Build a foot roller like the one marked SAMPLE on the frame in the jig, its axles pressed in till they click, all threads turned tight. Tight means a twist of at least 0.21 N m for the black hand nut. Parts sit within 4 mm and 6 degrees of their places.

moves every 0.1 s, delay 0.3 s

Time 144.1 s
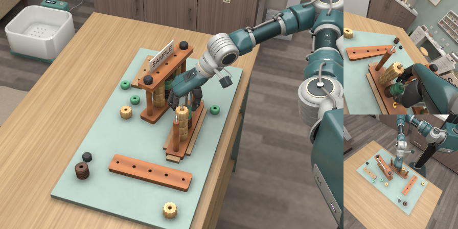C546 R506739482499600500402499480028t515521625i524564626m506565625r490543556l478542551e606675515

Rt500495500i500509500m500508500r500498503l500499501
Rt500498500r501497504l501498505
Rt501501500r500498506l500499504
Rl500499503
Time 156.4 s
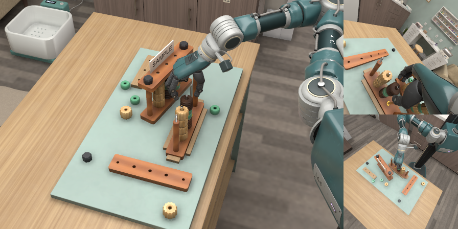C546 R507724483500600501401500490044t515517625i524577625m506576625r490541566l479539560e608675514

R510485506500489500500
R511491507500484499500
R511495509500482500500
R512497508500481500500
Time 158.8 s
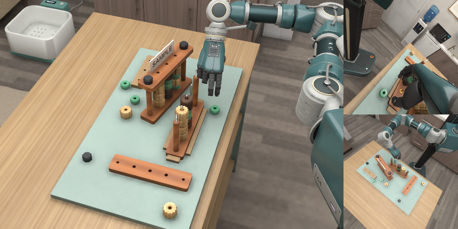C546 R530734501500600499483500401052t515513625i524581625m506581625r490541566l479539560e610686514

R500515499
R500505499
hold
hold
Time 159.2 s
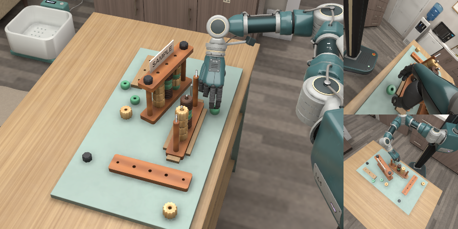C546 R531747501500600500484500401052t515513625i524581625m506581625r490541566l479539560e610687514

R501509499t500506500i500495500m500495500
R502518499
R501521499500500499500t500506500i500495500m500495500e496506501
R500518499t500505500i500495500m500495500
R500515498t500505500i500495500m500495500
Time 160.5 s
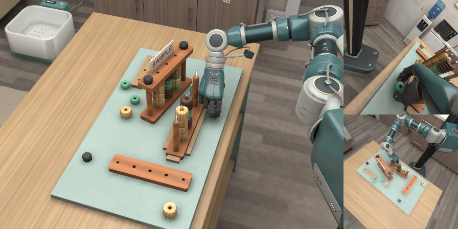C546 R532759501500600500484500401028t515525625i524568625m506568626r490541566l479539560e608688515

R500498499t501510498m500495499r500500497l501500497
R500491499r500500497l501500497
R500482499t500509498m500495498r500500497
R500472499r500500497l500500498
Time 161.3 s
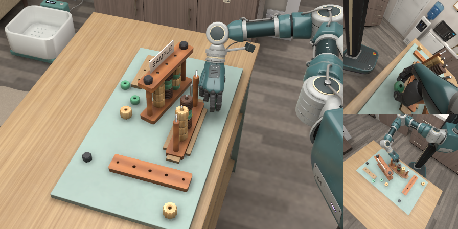C546 R532750501500600500484500401027t516526624i524568625m506568625r491540561l479539555e610687514

R495467497499509500500t500512497r500501498
R496476497500514500500r499501499l500501499e506501498
R496483497500517500500t501512497r499501499e508502497
R496485497500519500500m499493498r500501499l500501499
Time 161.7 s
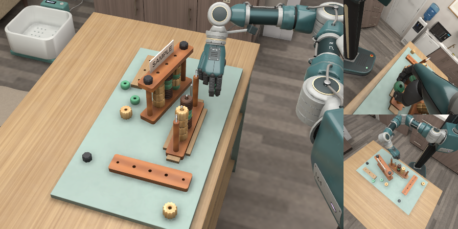C546 R530733501500600500479500402026t515526625i524567625m507568625r490541557l479540552e611686514

R495485497500519500500
R495486497500518500500
R494487497500518500500
R492488497500519500500
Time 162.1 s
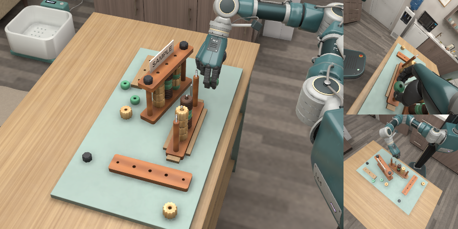C546 R528726500500600500456500410026t516526624i524568626m506568625r490542556l478541551e614685513

R491489496500518500500
R490490495500518500500
R489491494500518500500
R487493494500519501500
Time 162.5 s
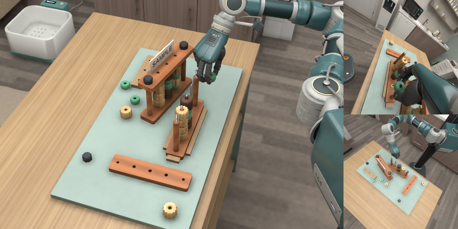C546 R525721499500600500434500425026t516526624i523568626m506568625r490542556l478541551e618683511

R487495494501519501500
R487495494501518500500
R486495494500518500500e496491501
R486497494500518500500t499511497i500494498r499501499e496491501
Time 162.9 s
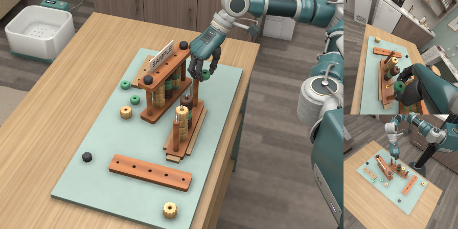C546 R520718497500600499416499445026t516526624i523568626m506568625r490542556l478541551e619680511

R486498493500518501500e495491501
R488503494500515500500
R490508495500510500500
R494507497500505500500
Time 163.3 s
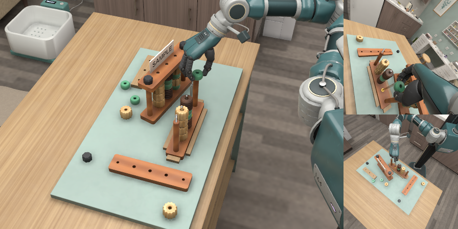C546 R515716496500600500405500468026t515526624i524567625m506568625r490543556l478541551e618676511

hold
R500499498
hold
R500500499
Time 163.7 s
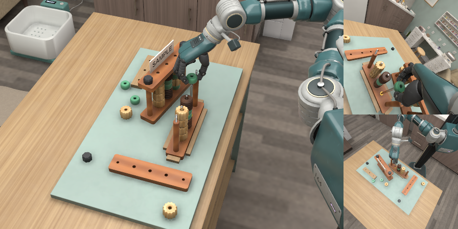C546 R511718494500600500402500481026t515526624i524566625m506568625r489543556l478542551e616673511

hold
Rt501512497i499496499
R500501498501500500500
R499503498
R499505498
R499505498
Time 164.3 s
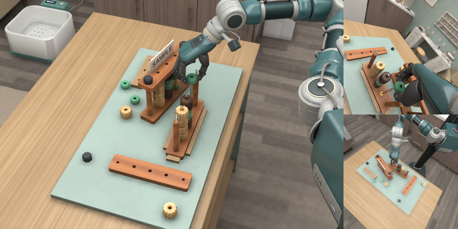C546 R511718494500600500402500481026t515526624i524566625m506568625r489543556l478542551e616673511

R500505498
R501504499
R501504499
R500504499
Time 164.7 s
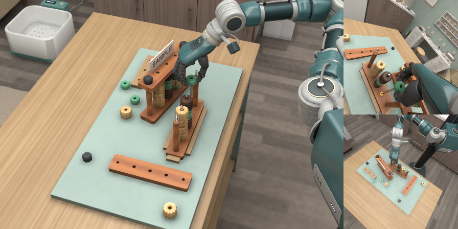C546 R511720494500600500402500481026t515526624i524567625m506568625r489543556l478542551e615672511

R500505499
R500504499
R500503499
hold
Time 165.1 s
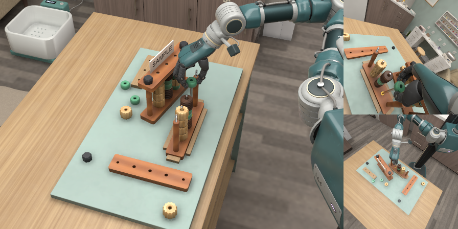C546 R511722494500600500402500481026t515526624i524567625m506568625r489543556l478542551e615672511

hold
hold
R500513499
R500527499
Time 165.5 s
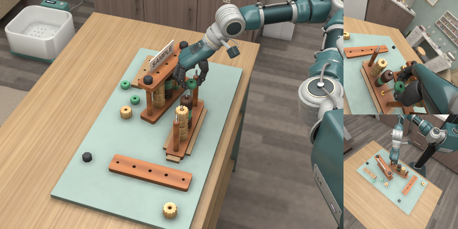C546 R511723494500600500402500481026t515526624i524567625m506568625r489543556l478542551e615672511

R500533499
R500530499e495503502
R500524499e495504502
R500518499e496504502
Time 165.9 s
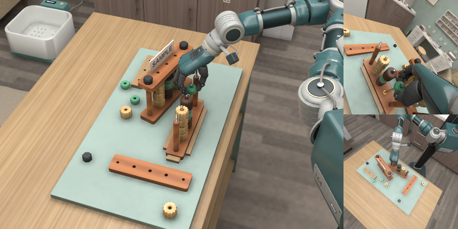C546 R511731494500600500402500481026t515526624i524567625m506568625r489543556l478542551e615672511

R500510499
R500504499
hold
hold
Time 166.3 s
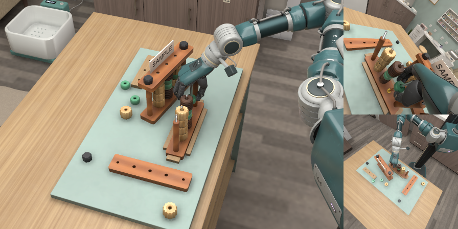C546 R511740494500600500402500481026t515526624i524567625m506568625r489543556l478542551e614673512

Rt500509498i499496499m500495498
Rt500503500i500499500m500498500
Rt500499500i500501500m500501500
Rt500499500i500501500
Rt500498500i500502500m500502500
Rt500498500i500503500m500503500
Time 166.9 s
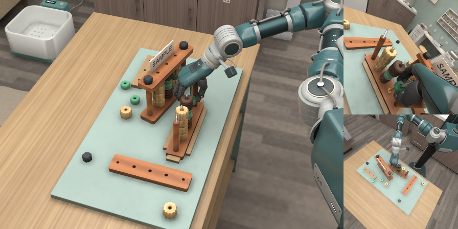C546 R511740494500600500402500481026t516526624i524567625m506568625r489543556l478542551e613673512

Rt500495500i500506500m500506500r500499501l500499501
Rt500490500i500511500m500510500r500499502
Rt500487500i500512500m500512500r500500505l500499504
Ri500509500r500499504
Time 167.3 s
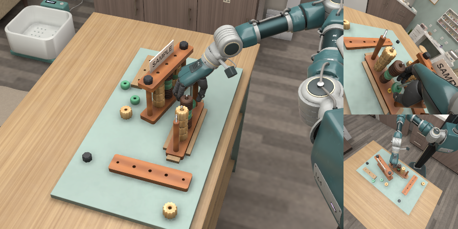C546 R511740494500600500402500481031t516523625i524569625m506570626r489543556l478542551e613673512

Rr500499507l501499506
Rm501501500l501500503
Rr500499504l500500503
Rr500500502l500500502
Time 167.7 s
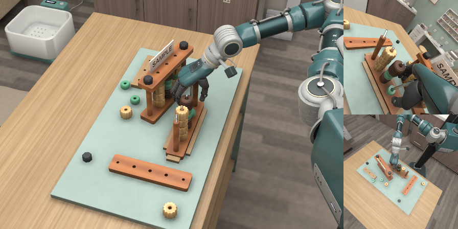C546 R511740494500600500402500481056t515511625i524582625m506583626r490542560l478540554e613673512

R500498498r500500501
R499488499500499500500
R498475500500498500500
R494463502501495500500l501499501
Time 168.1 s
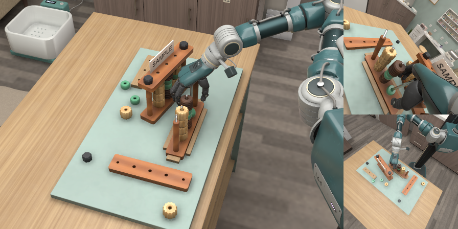C546 R511740494500600500402500481059t515509625i524584625m507584626r490540566l478540559e613673512

R490456501501492500500
R486454492500490500500
R485457480499489500500e477507508
R487468464500489500500e473506508
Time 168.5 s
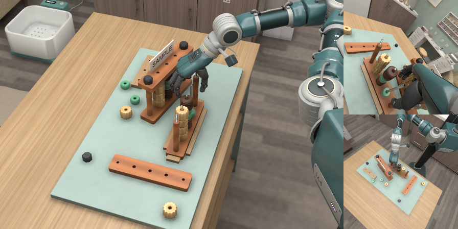C546 R510729494499600501403500476059t515509625i524584625m507584626r490541566l478539560e614673512

R489481453500489500500e471506508
R492495446500489499500
R494504445500489500500
R496512446500489500500
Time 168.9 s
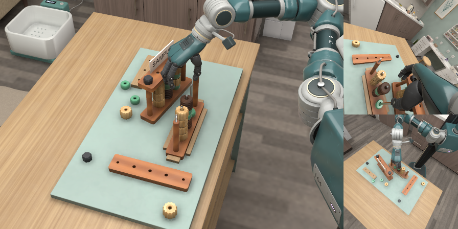C546 R504714485499600501408500461059t515509625i524584625m507584626r490540566l479539560e606675515

R496514446500489500500
R496517447500489500500
R495519447499489500500
R495520448499489500500
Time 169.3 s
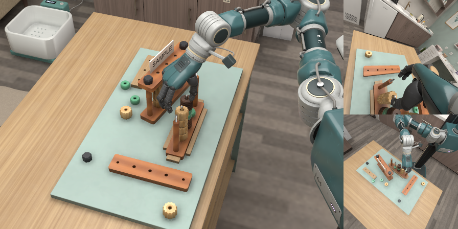C546 R501716463499600502415500447059t515509625i524584625m507584626r490540566l479539560e592676518

R495520448500489500500
R495519448500489501500
R494520448500489500500
R494520449499489500500
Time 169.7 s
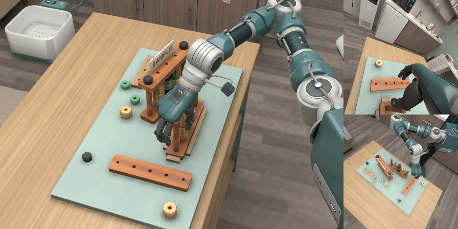C546 R499724441500600501425500434059t515509625i524584625m507584626r490540566l479539560e574680518

R493522451499489500500
R494523457500490501500e461519480
R495525465500491501500e470515482
R497525477500493501500
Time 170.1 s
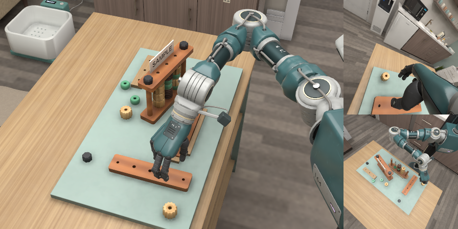C546 R496732420500600501436501423059t515509625i524584625m507584626r490540566l479539560e552689512

R499524487500494500500
R501514495
R501505498
hold
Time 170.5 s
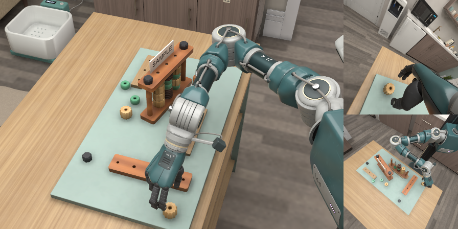C546 R493743408499600501446501416059t515509625i524584625m507584626r490540566l479539560e538697504

hold
hold
R502509499t500502500i500497500m500497500
R503518499499500501500t500505500i500495500m500495500
R503521499i500495500m500495500
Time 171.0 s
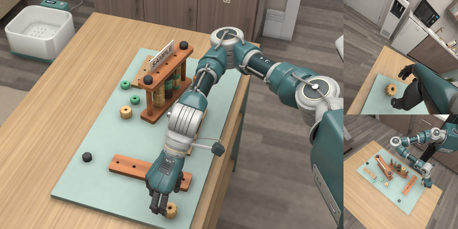C546 R493745407499600501448501415059t515509625i524584625m507584626r490540566l479539560e537698503

R502518499t499504500i500495500m500494500
R502515498t499504500i500495500m500494500
R502512499t500504500i500495500m500494500
R501507499t500504500i500495500m500494500
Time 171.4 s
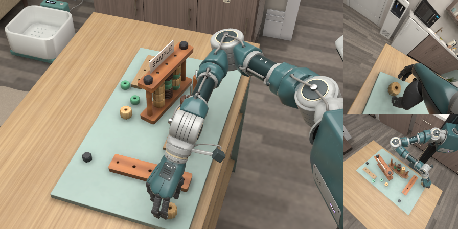C546 R494752407499600500448500415050t516513625i524579625m507579626r490540566l479539560e538700503

Rt500505500i500495500m500494500
Rt500505500i500495500m500494500
Rt500505500i500495500m500494500
Rt500500499i500495500m500499499
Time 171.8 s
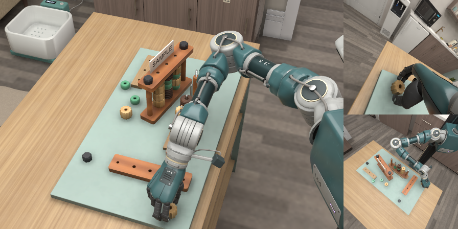C546 R494756407498600500448499415039t515518625i524572625m507571626r490540566l479539560e538702503

R502498499t500504499i499499500m500497499
R502490500500501500500t501510498i499499499m500496498r500500498l500501498
R501480500500502500500t501514498i499498499m500495498r500500497l501500497
R501470501500504500500t501510498l501500497
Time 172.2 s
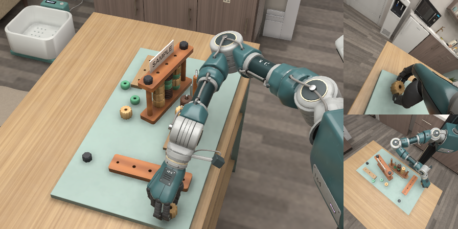C546 R494756407498600500448499415035t515518625i524568626m507568626r490540566l479539560e538702503

R501464504500506500500t500509499r500500497l501500497
R503457509500509500500i499496499r500500497
R504453515500510500500l500500498
R506452523501511500500t500510498r500500497l500500498
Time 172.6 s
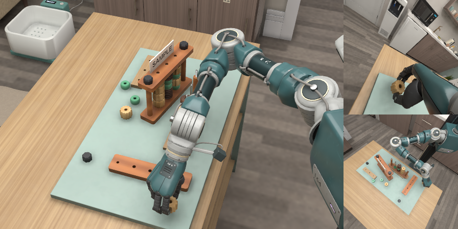C546 R494747407499600500444499417033t515521624i524569625m507568625r490540563l479539557e538700503

R507455531501511500500t500511498i500495499m499494498l500501498
R509461538500511500500t500512498r500501497l500501498
R510466543500511499500l500501498
R510472547500511499500r500501498
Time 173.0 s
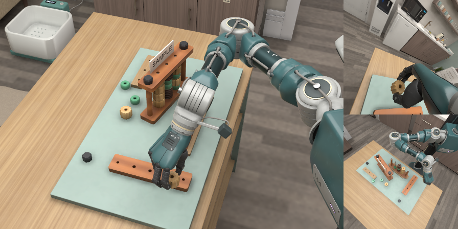C546 R496728415498600500432499426033t515521624i523569625m507568625r490540560l479539554e543693507

R510478550501511500500r500501498l500501499
R511483552501511500500e561485512
R511486553500511500500e560489506
R511488553500512500500r500502499l500501499
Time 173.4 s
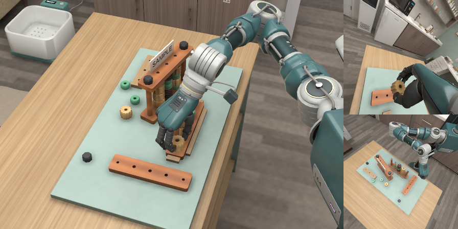C546 R499715434499600500421499438032t515521624i524569625m506568625r490541557l478541552e560685515

R511490554501512500500
R511490554501511500500
R510490554500511500500
R511492554500511500500
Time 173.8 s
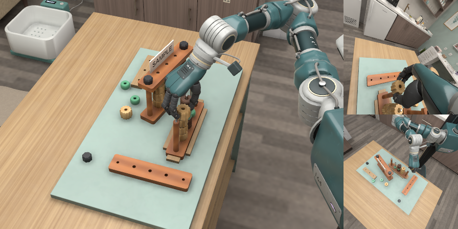C546 R504710456499600500412499452032t515521624i524569625m506568625r490543556l478542551e585679518

R511496553501511499500e533500492
R510506547501510499500e526501492
R507515538500509500500e522503493
R505522524500508500500
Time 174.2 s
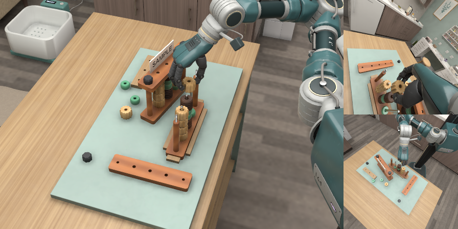C546 R508707479499600500406499467032t515521624i524569625m506568625r490543555l478542551e604677516

R503523512501506500500
R501516503
R500505500501501500500
hold
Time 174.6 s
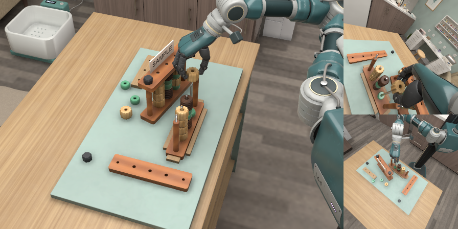C546 R511713493499600500402499479032t515521624i524569625m506568625r490543555l478542551e614678513

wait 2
R499501499
R498503499500501500500
R498505499
R499506499
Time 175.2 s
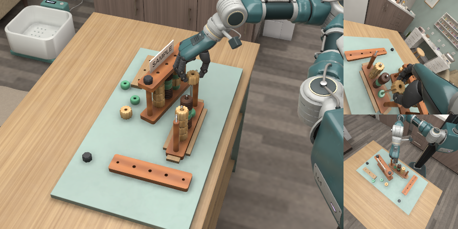C546 R511716494499600501402499480032t515521624i524569625m506568625r490543555l478542551e615677512

R500506499t499511498
R500505499
R500505499
R500505499
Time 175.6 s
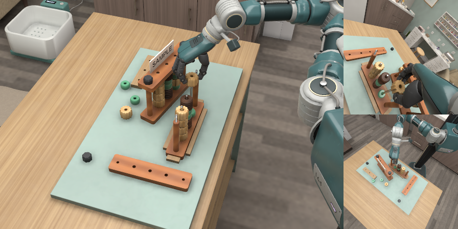C546 R511718494499600500402499481032t515521624i524569625m506568625r490543555l478542551e615677512

R500504499
hold
hold
hold
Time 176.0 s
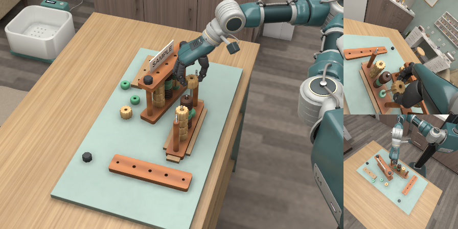C546 R511720494499600500402499481032t514521624i524569625m506568625r490543555l478542551e615677512

R500511499
R500523499
R500530499
R500529499
R500525499e498504501
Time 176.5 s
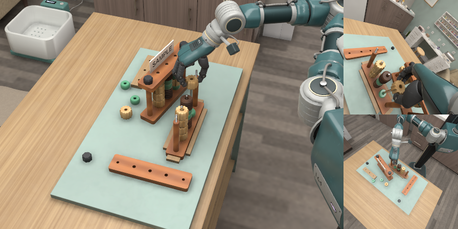C546 R511722494499600501402499481032t514521624i524569625m506568625r490543555l478542551e615677512

R500522499500500500500
R500518499
R500514498
R500507498
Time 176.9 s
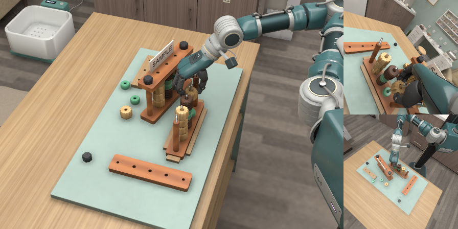C546 R511734494499600500402500481032t514521624i524569625m506568625r490543555l478542551e615677512

hold
R500500499
hold
Rt501509498i499496499m500496499
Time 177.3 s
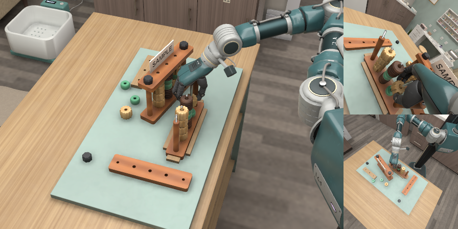C546 R511740494499600500402500481032t514521624i524569625m506568625r490543555l478542551e614677513

Rt500503500i500499500m500498500
Rt500499500i500501500m500501500
Rt500499500i500501500m500501500
Rt500499500i500502500m500502500
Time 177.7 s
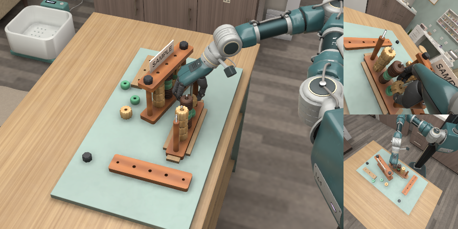C546 R511740494499600500402499481032t514521624i524569625m506568625r490543555l478542551e614677513

Rt500498500i500503500m500502500
Rt500495500i500506500m500507500r500499501l500499501
Rt501494500i500508500m500510500r500499502l501497503
Rt501496500r500498506l500499504
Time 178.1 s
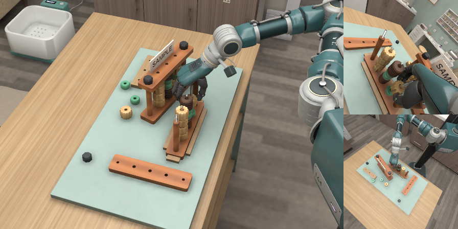C546 R511740494499600500402499481036t514519624i524570625m506570626r490543555l478542551e614677513

Ri500504500r500499504l501498504
Rr500499506l501499505
Rr500499505
R500498499l500500504
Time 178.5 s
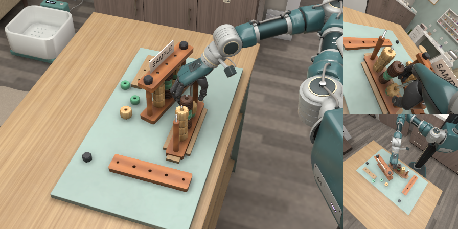C546 R511740494499600500402499481050t515514625i524578625m506579626r490542558l478540553e614677513

R500489499l500500502
R500480499r500500501
R500480498
R500487499
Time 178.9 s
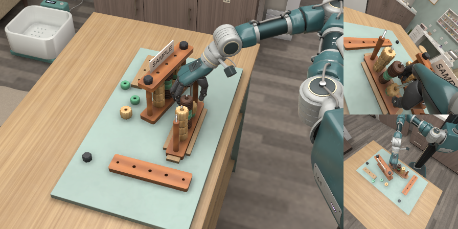C546 R511740494499600500402499481052t515513624i524580625m506581626r490540565l479539558e614677513

R500494499
hold
hold
hold
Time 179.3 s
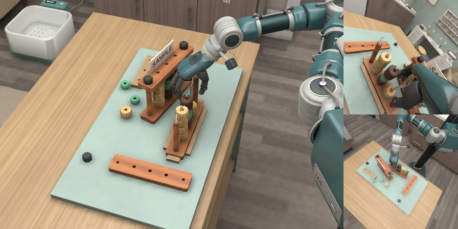C546 R511733494499600500402499481052t515513624i524580625m506581626r490540566l479539559e615677512

R500498499
R500493499e500497500
R500486499e500491500
R500479499e500486500
R500479498e499483501
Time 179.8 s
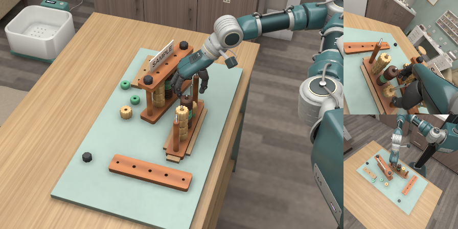C546 R511732494499600500402499481052t515513624i524580625m506581626r490540566l479539559e615677512

R500479499e499481501
R500477499e499477501
R500477499e499476500
R500478498e499479500
